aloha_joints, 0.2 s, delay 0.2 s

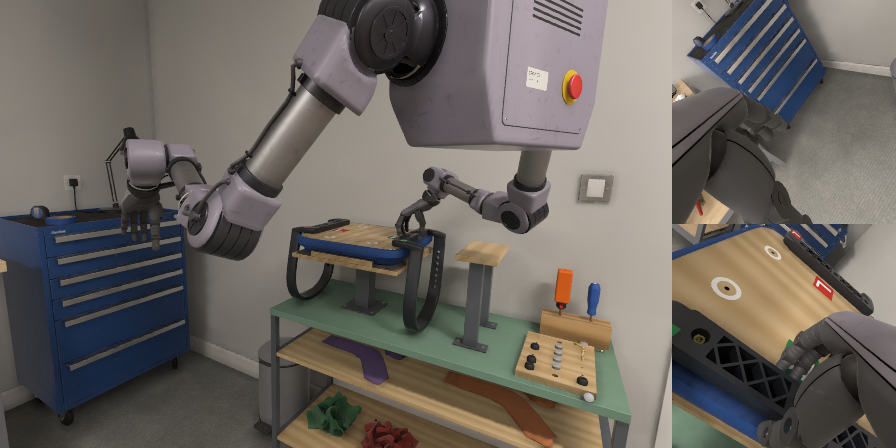R joints 15 27 94 42 -75 -23, 543 -385 1007, 0 -1 -100, 90 43 -1, 48, tips 15 16 124, 23 79 126, 5 78 125, -14 79 122, -35 79 109. L joints 24 24 90 24 -77 0, 592 425 1066, 0 0 -100, -100 0 0, 96, tips 15 12 123, 26 -105 124, 5 -106 125, -16 -106 122, -40 -102 103. Torso joints 613. Base. Camera -365 529 1263, 82 -54 -17, -55 -84 2
[0.415, 0.426, 1.575, 0.425, -1.343, 0.003, 1.00, 0.015, 0.012, 0.123, 0.026, -0.105, 0.124, 0.005, -0.106, 0.125, -0.016, -0.106, 0.122, -0.040, -0.102, 0.103, 0.257, 0.468, 1.644, 0.725, -1.300, -0.407, 0.50, 0.015, 0.016, 0.124, 0.023, 0.079, 0.126, 0.005, 0.078, 0.125, -0.014, 0.079, 0.122, -0.035, 0.079, 0.109, 0.613, 0.000, 0.000, 0.000]

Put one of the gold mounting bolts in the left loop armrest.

[0.415, 0.426, 1.575, 0.425, -1.343, 0.003, 1.00, 0.015, 0.012, 0.123, 0.026, -0.105, 0.124, 0.005, -0.106, 0.125, -0.016, -0.106, 0.122, -0.040, -0.102, 0.103, 0.261, 0.474, 1.657, 0.729, -1.313, -0.397, 0.51, 0.015, 0.015, 0.124, 0.023, 0.079, 0.126, 0.005, 0.079, 0.125, -0.014, 0.080, 0.122, -0.035, 0.080, 0.109, 0.613, 0.000, 0.000, 0.000]
